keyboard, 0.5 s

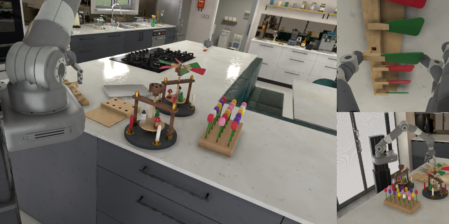R -487 477 1222, 2 100 2, -79 3 -61, 113, tips 0 -71 176, 30 100 175, 0 65 178, -30 103 173. Base. Camera 569, 6 43 90, 99 -14 0

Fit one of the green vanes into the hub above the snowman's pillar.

> d89 r70 s53 e16 x15 ring 0 -6 3
